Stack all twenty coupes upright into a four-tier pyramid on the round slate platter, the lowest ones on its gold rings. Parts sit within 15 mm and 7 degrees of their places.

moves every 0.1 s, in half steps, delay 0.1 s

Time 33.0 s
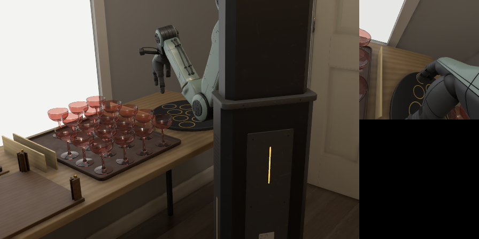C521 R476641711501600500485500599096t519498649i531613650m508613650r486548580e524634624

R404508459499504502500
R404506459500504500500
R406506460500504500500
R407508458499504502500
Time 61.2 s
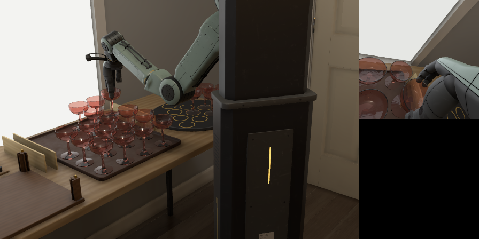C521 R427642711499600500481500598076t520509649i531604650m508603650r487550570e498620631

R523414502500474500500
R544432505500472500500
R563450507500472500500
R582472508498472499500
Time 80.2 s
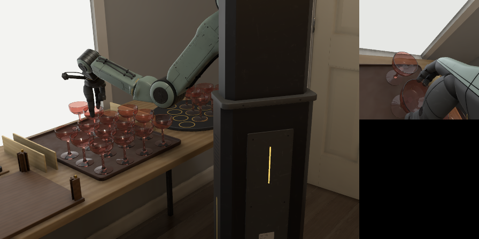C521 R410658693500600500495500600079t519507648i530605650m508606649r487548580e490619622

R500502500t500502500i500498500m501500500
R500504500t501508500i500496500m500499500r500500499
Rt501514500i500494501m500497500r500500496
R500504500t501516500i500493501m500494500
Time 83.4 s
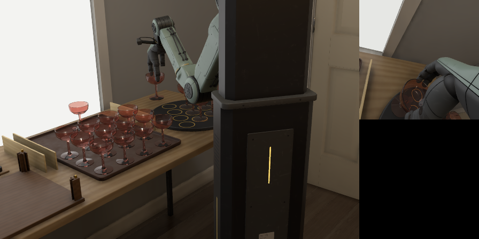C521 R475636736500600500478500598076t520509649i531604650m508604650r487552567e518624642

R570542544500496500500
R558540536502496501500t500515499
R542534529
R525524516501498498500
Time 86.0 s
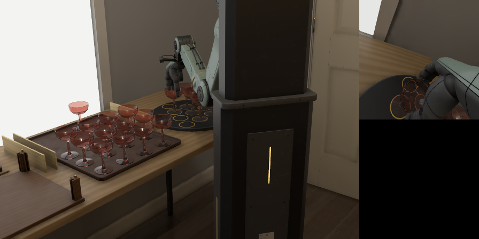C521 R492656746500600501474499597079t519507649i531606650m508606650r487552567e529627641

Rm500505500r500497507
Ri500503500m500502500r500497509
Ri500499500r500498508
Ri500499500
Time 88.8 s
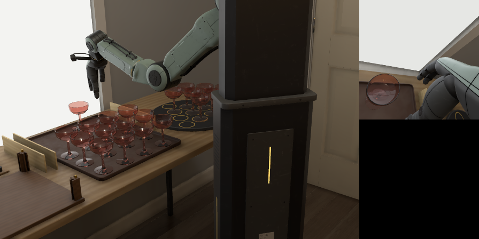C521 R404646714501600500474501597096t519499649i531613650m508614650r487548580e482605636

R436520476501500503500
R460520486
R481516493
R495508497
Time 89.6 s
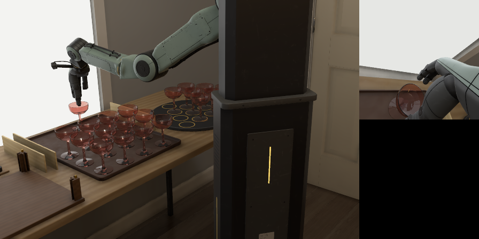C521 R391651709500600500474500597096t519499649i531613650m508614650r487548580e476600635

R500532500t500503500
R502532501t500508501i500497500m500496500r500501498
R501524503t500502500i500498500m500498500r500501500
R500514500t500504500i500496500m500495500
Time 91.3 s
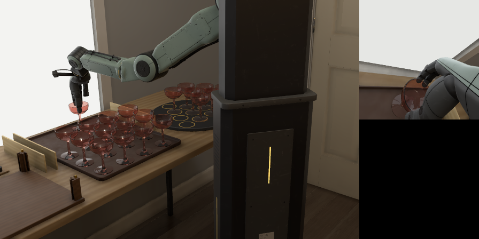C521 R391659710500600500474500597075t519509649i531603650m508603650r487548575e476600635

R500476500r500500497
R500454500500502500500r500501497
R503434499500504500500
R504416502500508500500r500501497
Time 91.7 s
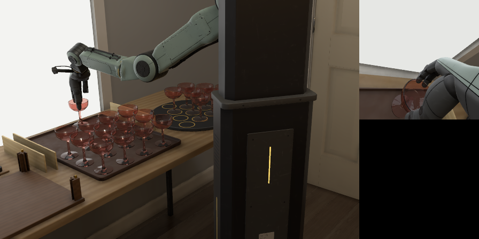C521 R391651710500600500475500597075t519508649i531602650m508602650r487549571e476599635

R511410505500510500500
R524416516500512500500
R543430527498514499500r500501498
R562450538498514499500
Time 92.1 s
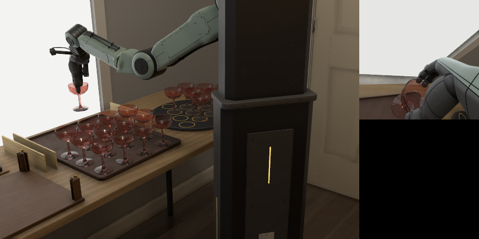C521 R394635711499600500482499598075t519508649i531602650m508602650r487550569e475597636

R577468547499514497500
R587480554501516498500r500501499
R593484557500516500500
R595488556498514499500
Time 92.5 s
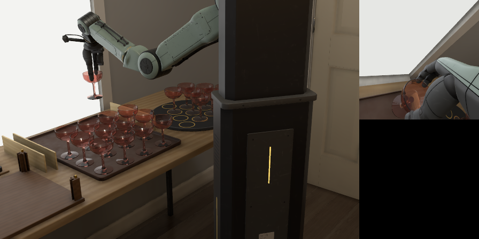C521 R412627723499600500495500600075t519508649i531602650m508602650r487551567e483601643

R594486558500514500500
R594486558501514498500
R594488558499516497500
R593488557500516500500
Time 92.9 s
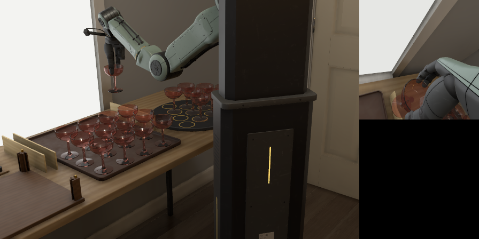C521 R434624735500600500505500600075t519508649i531602650m508602650r487551567e491603649

R593486557500514500500
R593486555501514498500
R593486557501516498500
R593488557501516498500
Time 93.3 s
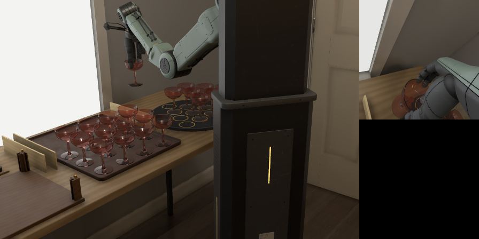C521 R454621748500600500517500599075t519508649i531602650m508602650r487551567e500603656

R593490557500514500500
R590500553500514500500
R583510550501514498500
R569530541501514498500
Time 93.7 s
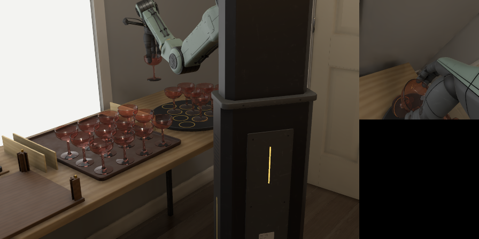C521 R474621761500600499528501596075t519508649i531602650m508602650r487551567e508601663

R550550530500514500500
R530574516502516501500
R515586509503514499500
R505582503501512498500
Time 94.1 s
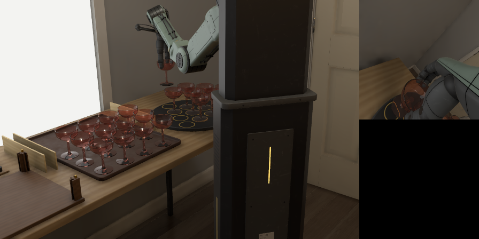C521 R484631767499600499537501593075t519508649i531602650m508602650r487551567e511602664

R500568500500510500500
R498548499502506501500
R501530498503504499500
R501512498
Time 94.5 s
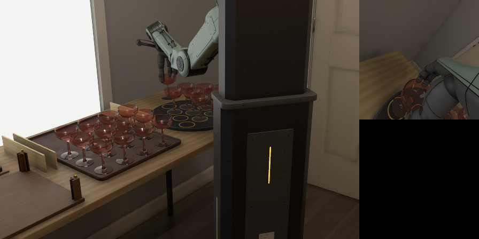C521 R485647767500600499544501590075t519508649i531602650m508602650r487551567e512605662

hold
hold
hold
R501516498
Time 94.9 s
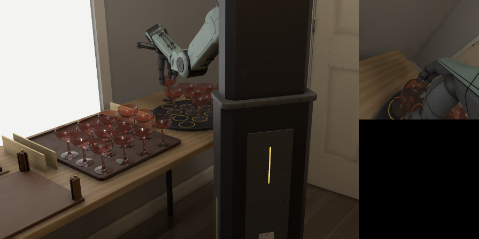C521 R485648767500600500545500589075t519508649i531602650m508602650r487551567e512605661

R501530498
R501532498
R500522500
R500516500
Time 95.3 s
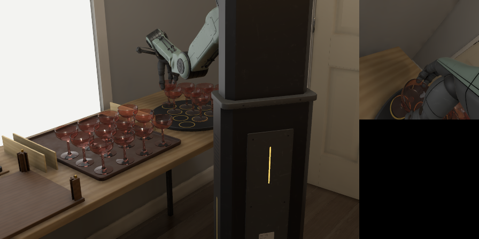C521 R485654767500600500545500589075t519508649i531602650m508602650r487551567e512606660

R500510500
R500504500
hold
hold
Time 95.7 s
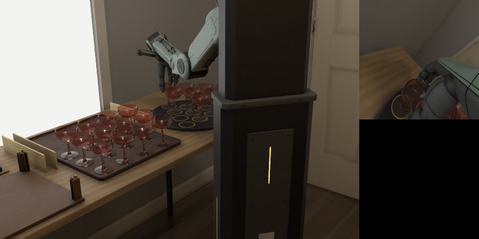C521 R485657767500600500545500589075t519508649i531602650m508602650r487551567e512606660

R500502500t501506500i499497500m500496500
Rt499500500i500499500m500499500
Rt500499500i500501500m500501500
R500500500
R500498500t500499500i500502500m500501500
R501496498m500501500
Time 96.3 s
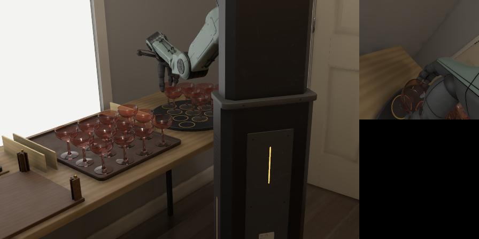C521 R485657767500600500545500589078t519506649i531604650m508604650r487551567e512606660

R501496498t500495500i500506500m500506500r500500501
R500496500t500494500i500506500m500508500r500498506
Rt500496500m500506500r500497508
Rt500499500m500502500r500497508
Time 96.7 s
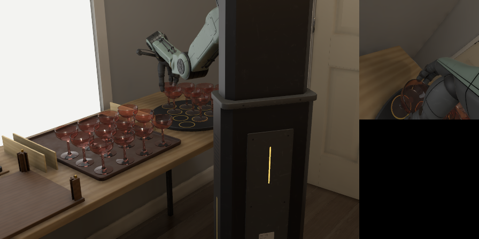C521 R485656767500600500545500589089t519502649i531609650m508610650r487550570e512606660

Rr500499507
hold
R500496500
R500486500r500500501
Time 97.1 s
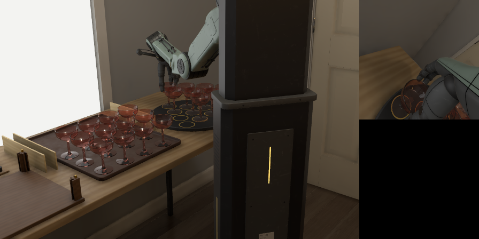C521 R485656767500600500545500589090t519501649i531610650m508611650r487548578e512606660

R498472499r500500501
R497450496499494502500
R494434490499486502500t500498500i500503500m500502500
R483438474500478500500t500497500m500503500
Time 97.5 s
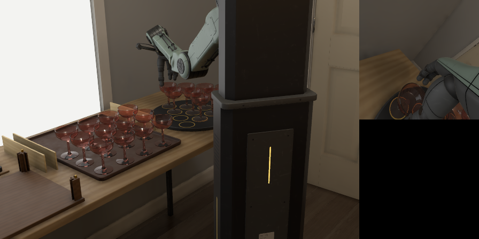C521 R484645766499600500540500592090t519501649i531611650m508611650r487548580e512606660

R469452454498470499500
R454472434498466499500
R444486423500466500500
R440498416498464499500
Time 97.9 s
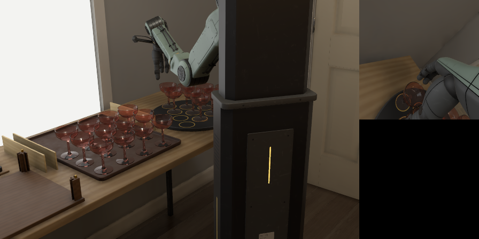C521 R475638753500600501517500599096t519498649i531613650m508614650r487548580e512614652

R439502414498464499500
R439506414498464499500
R439508414497464501500
R436508415499464502500
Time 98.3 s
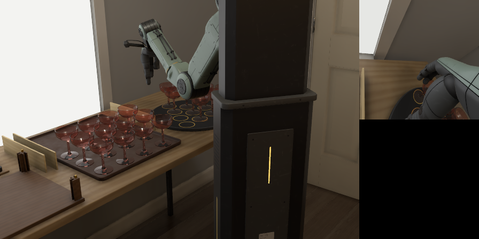C521 R463638736500600500493500600096t519498649i531613650m508614650r487548580e512620644

R436508415499464502500
R439508414497464501500
R439510414498464499500
R439510414498464499500
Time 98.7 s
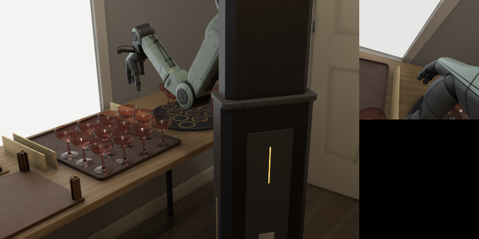C521 R450640717500600501466499594096t519498649i531613650m508614650r487548580e511626634

R439510414497464501500
R438508416497464501500
R438508416497464501500
R439508414499464502500
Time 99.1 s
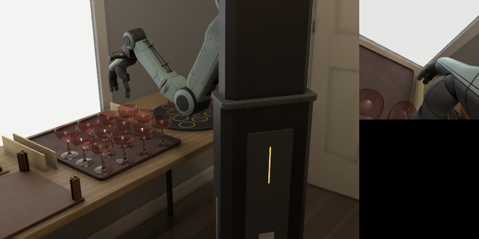C521 R436641698500600500442500581096t519498649i531613650m508614650r487548580e510629626

R439508414499464502500
R441508415498464499500
R440506416498466499500
R438506416499466502500
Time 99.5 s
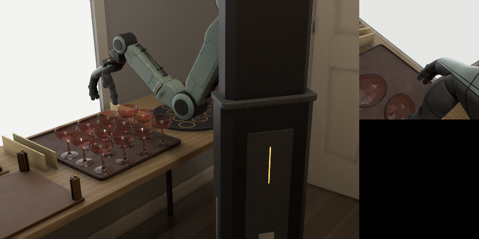C521 R423643679501600500422500562096t519498649i531613650m508614650r487548580e508630620

R438506416499464502500
R440508416499464502500
R440506416499464502500
R440508416497464501500
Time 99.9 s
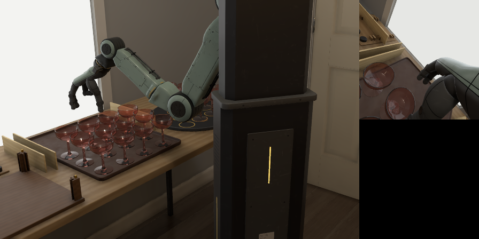C521 R409645660500600501408500539096t519498649i531613650m508614650r487548580e504630615

R443508420497466501500
R449514430500468500500
R460518444499472502500
R475518464499480502500
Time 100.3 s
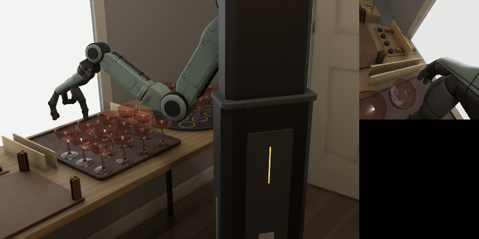C521 R397647643500600500401500514096t519498649i531613650m508614650r487548580e499628612

R488516483499488502500
R496510494497494501500
hold
R499500502500500500500
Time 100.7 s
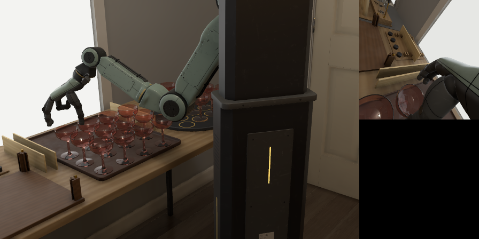C521 R395650640500600499400500505096t519498649i531613650m508614650r487548580e498627611

hold
R500502500i500499500m500498500
R502516501t500501500i499500500m500499500
R502532501t501505501i499498500m500497500r500500498
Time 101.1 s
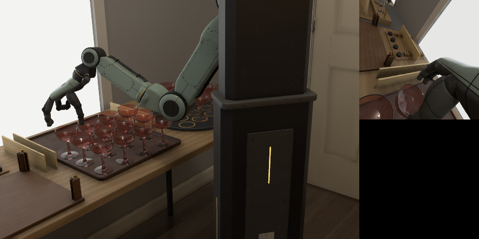C521 R395651640500600500400500505095t519498649i531613650m508613650r487548580e497627612

R500532500t500502500i500498500r500500501
R500524500t500503500i500496500m500495500r500500501
R501516498i500496500m500495500r500500501
R500508500t500502500i500496500m500495500
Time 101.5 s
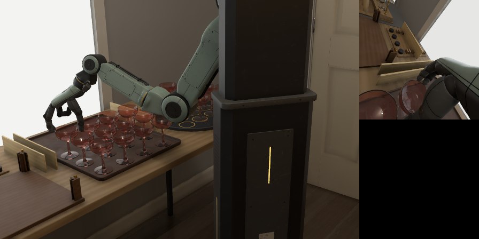C521 R395657640500600500400500505087t519502649i531609650m508608650r487548580e500629611

R500502500t500503500i500496500m500495500
Ri500496500m500495500
R500502500t500503500i500495500m500495500
Rt500503500i500496500m500501500
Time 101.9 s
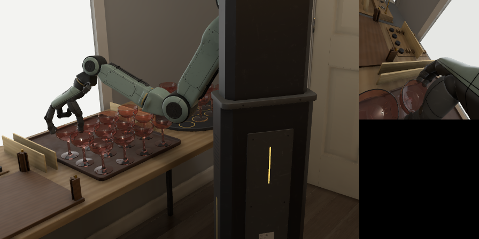C521 R395658640500600500400500505080t519505649i531605650m508603650r487548580e500629611

R500502500i500495500
R500504500t500499500i501500500m500499500
Rt500503500i500498500m500496500r500500499
Rt501509500i499496500m500493499r500500496
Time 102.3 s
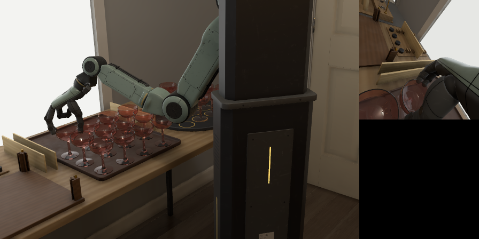C521 R395658640500600500400500505079t519505649i531603650m508603650r487548580e500629611

Rt501513500i499494500m500493499
Rr500500496
R500498500t500512500i500492500m500493499r500500497
R500492500t500512500r500500497
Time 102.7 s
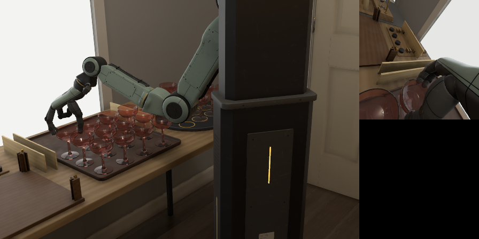C521 R395658640500600500400500505075t520507649i531602650m508601650r487548575e500629611

R500482500r500500497e501484498
R500470500r500501497e503470499
R500462500e503462499
R503454499t501513500r500501497e500460500
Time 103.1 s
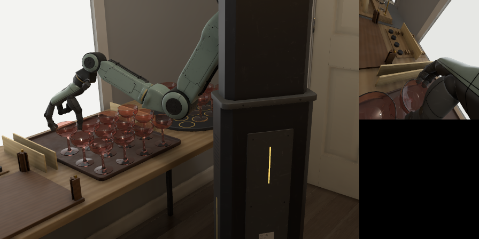C521 R395654640500600500400500505075t519507649i531601650m508601650r487549572e500625611

R500446500e497458501
R500452500e497458501
R500458500r500501498e500460500
R500460500e500460500
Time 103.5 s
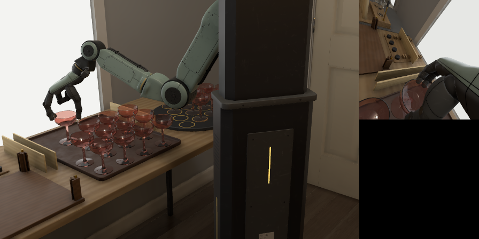C521 R395643640500600500400500505075t520507649i531601650m508601650r487550569e499616611

R500458500e500460500
R500460500r500501499e500460500
R500460500e500460500
R500458500e500460500
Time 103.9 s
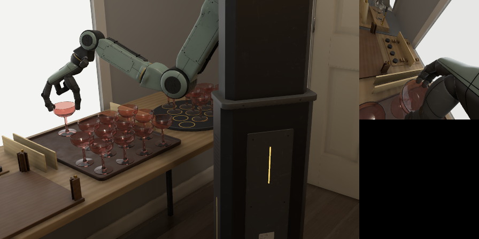C521 R395634640500600500400500505075t520507649i531601650m508601650r487551567e499607611

R500458500e500460500
R500462500e503460499
R502460501e503460499
R502456501e500460500
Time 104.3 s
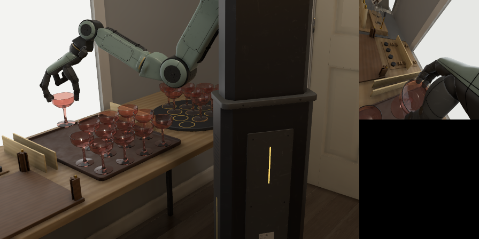C521 R395624640500600500400500505075t520507649i531601650m508601650r487551567e500596611

R500458500e500460500
R500460500e500460500
R500460500e500460500
R500462500e503462499
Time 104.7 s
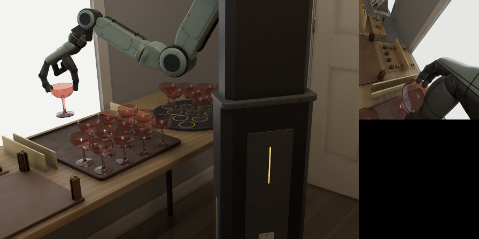C521 R395616640500600500400500505075t520507649i531601650m508601650r487551567e499589611

R501470498e504462497
R501482498e504474497
hold
hold
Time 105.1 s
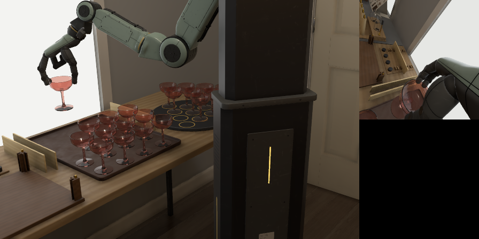C521 R395611640500600500400500505075t520507649i531601650m508601650r487551567e500582610

hold
hold
R503490504
R508486506
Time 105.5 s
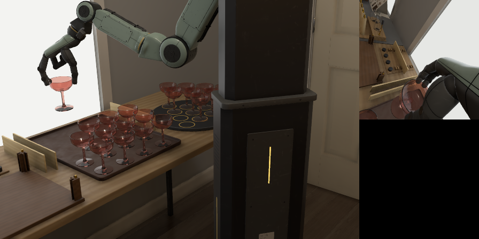C521 R395611640500600500400500505075t520507649i531601650m508601650r487551567e500582610

R521486517502498501500
R536488528
R551494542500496500500
R566500553498494499500
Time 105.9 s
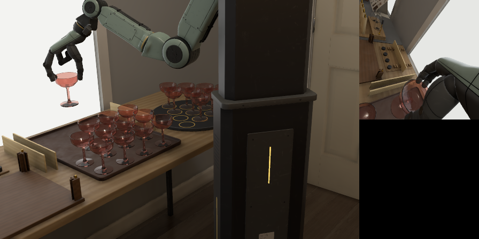C521 R400609644499600501400499504075t520507649i531601650m508601650r487551567e502583612

R575508562498494499500
R579516566500492500500
R581518567501492498500
R581518567501492498500
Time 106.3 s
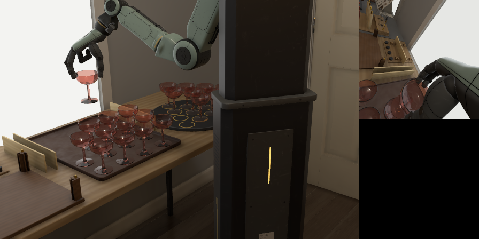C521 R417611658499600500400499498075t520507649i531601650m508601650r487551567e511585615

R579516568501492498500
R579516566501492498500
R581518567501492498500
R581518567501492498500
